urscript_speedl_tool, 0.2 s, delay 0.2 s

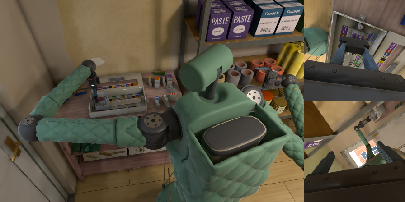R 613 866 1056, -99 -5 13, -10 92 -37, 110. L -402 987 1079, 0 100 0, -24 0 97, 43. Base. Camera 1139, -2 71 71, 100 2 0

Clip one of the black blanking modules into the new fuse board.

speedl(in_tool([0.005, 0.001, -0.005, 0.00, 0.00, 0.00]), a=5) # right
rq_move(0) # right
speedl(in_tool([-0.114, 0.008, -0.001, -0.01, 0.03, 0.14]), a=5) # left
rq_move(181) # left
set_base([0.000, 0.000, 0.00])
